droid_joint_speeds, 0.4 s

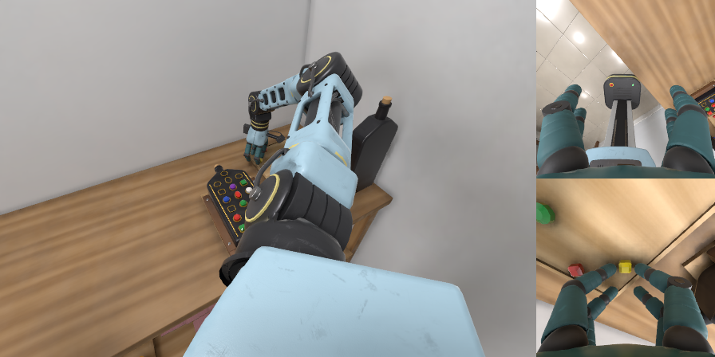R joints 36 105 -77 68 -54 53 49, 259 -717 27, 14 -1 -99, 12 99 0, 23, tips 19 -20 131, 19 20 131, -19 19 131, -19 -19 131. L joints 127 3 -99 68 -54 98 -26, 445 -38 347, 0 0 -100, 0 -100 0, 112, tips 19 66 131, 19 -66 131, -19 -66 131, -19 66 131. Torso joints 600. Base. Head -77 44. Camera 70 -83 564, 15 -70 -70, -98 -22 0

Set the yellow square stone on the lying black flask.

[0.00, -0.01, -0.01, -0.02, 0.01, 0.00, -0.01, 0.81, 0.000, 0.005, 0.000, 0.000, -0.007, -0.001, 0.000, -0.008, 0.000, 0.000, 0.006, 0.000, 0.00, -0.01, 0.00, -0.01, 0.00, 0.00, 0.00, 0.00, 0.000, 0.000, 0.000, 0.000, 0.000, 0.000, 0.000, 0.000, 0.000, 0.000, 0.000, 0.000, 0.000, 0.000, 0.000, 0.000, 0.00, 0.00]
